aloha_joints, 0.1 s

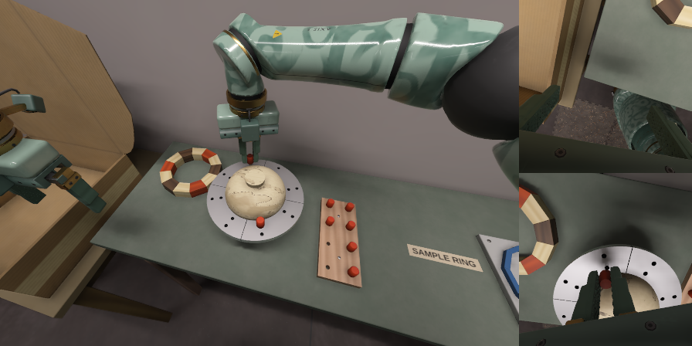R joints 123 -6 -102 68 -101 101 -157, 560 81 120, -2 0 -100, 29 -96 0, 14. L joints 136 91 -100 137 150 -130 94, 379 371 149, 0 0 -100, 0 -100 0, 110. Torso joints 168. Base. Camera 248 12 431, 65 10 -76, 15 -99 0
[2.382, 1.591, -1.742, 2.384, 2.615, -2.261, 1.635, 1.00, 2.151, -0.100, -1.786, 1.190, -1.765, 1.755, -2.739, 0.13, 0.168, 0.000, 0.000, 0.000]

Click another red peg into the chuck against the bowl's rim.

[2.382, 1.591, -1.742, 2.384, 2.615, -2.261, 1.636, 1.00, 2.152, -0.097, -1.786, 1.194, -1.764, 1.755, -2.738, 0.00, 0.168, 0.000, 0.000, 0.000]
